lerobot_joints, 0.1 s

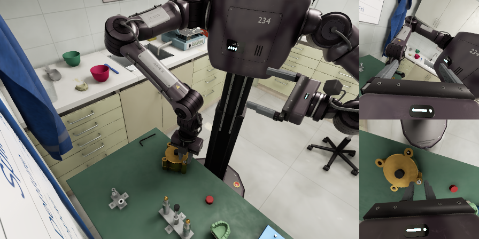R joints 86 28 -120 107 -60 -13 -10, 376 -105 976, 0 -1 -100, 5 100 -1, 26. L joints 21 57 -13 122 -62 52 -104, 343 78 1339, -29 -95 -7, -87 23 44, 110. Torso joints 933. Camera 860 34 1631, -70 -25 -67, -37 93 4
{"right_j1.pos": 85.9, "right_j2.pos": 27.9, "right_j3.pos": -120.4, "right_j4.pos": 106.8, "right_j5.pos": -59.9, "right_j6.pos": -12.7, "right_j7.pos": -10.3, "right_grip.pos": 24, "left_j1.pos": 20.9, "left_j2.pos": 57.2, "left_j3.pos": -12.8, "left_j4.pos": 122.4, "left_j5.pos": -61.9, "left_j6.pos": 52.3, "left_j7.pos": -104.2, "left_grip.pos": 100, "t1.pos": 932.7}

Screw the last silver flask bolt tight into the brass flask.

{"right_j1.pos": 89.2, "right_j2.pos": 26.4, "right_j3.pos": -124.5, "right_j4.pos": 107.2, "right_j5.pos": -56.8, "right_j6.pos": -10.7, "right_j7.pos": -33.7, "right_grip.pos": 24, "left_j1.pos": 20.8, "left_j2.pos": 57.2, "left_j3.pos": -12.9, "left_j4.pos": 122.4, "left_j5.pos": -61.9, "left_j6.pos": 52.2, "left_j7.pos": -104.3, "left_grip.pos": 100, "t1.pos": 933.3}
